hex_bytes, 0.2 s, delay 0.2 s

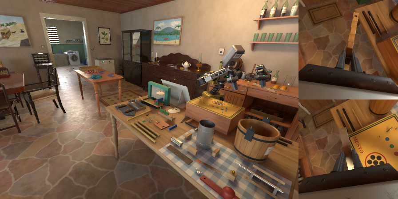R 868 411 1299, 25 84 -49, -89 0 -46, 23. L 1222 408 1398, 4 84 -54, -100 0 -7, 17. Base. Camera 729, 1 39 92, 100 -2 0

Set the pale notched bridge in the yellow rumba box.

800800800800800800FFF800800800800800800FFF9B77F579E
